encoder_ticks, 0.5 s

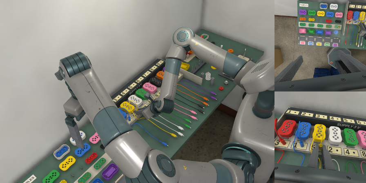R joints 104 15 -129 119 -138 80 -48, 645 -103 44, 71 -16 -69, -22 -97 0, 11. L joints 154 41 -127 78 -49 110 -152, 521 380 522, 0 0 -100, 0 -100 0, 128. Torso joints 616. Base. Camera 68 801 1264, 38 -60 -70, -88 -48 -7
3226,2224,577,3406,476,2954,1505,11,3797,2520,604,2935,1488,3301,323,128,616,0,0,2048

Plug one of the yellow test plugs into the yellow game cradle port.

3232,2232,580,3408,488,2938,1491,0,3799,2520,604,2934,1489,3303,324,128,615,0,0,2048
